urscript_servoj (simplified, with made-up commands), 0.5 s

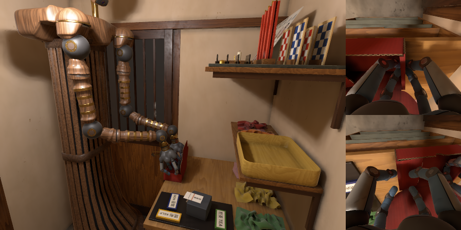R joints -17 -1 -15 85 0 -66 -11, 529 46 905, 27 17 -95, 68 66 31, 56, tips 0 -38 179, 35 -1 177, 0 38 179, -38 0 179. L joints -5 -7 5 85 0 -64 -45, 534 248 854, 24 0 -97, -69 71 -17, 10, tips 0 16 177, 14 -1 177, 1 -14 177, -15 2 177. Torso joints 725. Base. Camera 814 -1073 1624, -25 93 -26, 97 26 2
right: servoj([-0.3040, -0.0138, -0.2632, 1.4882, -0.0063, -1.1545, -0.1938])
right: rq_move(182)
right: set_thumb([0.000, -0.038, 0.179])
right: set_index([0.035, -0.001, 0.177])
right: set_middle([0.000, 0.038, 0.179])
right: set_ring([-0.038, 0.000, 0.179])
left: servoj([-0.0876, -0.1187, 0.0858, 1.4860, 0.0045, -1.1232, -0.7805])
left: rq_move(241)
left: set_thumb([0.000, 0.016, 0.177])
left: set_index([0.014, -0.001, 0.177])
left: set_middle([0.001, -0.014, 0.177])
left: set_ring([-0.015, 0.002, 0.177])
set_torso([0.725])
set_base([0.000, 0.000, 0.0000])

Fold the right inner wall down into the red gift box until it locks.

right: servoj([-0.3570, 0.0954, -0.3113, 1.2750, -0.1219, -1.1571, -0.0772])
right: rq_move(183)
right: set_thumb([0.000, -0.037, 0.179])
right: set_index([0.040, 0.001, 0.180])
right: set_middle([0.000, 0.037, 0.179])
left: servoj([-0.0877, -0.1191, 0.0855, 1.4879, 0.0059, -1.1256, -0.7801])
left: rq_move(255)
left: set_thumb([0.003, -0.005, 0.163])
left: set_index([-0.011, 0.016, 0.159])
left: set_middle([-0.015, 0.016, 0.155])
left: set_ring([0.011, -0.015, 0.159])
set_base([0.000, 0.000, 0.0004])
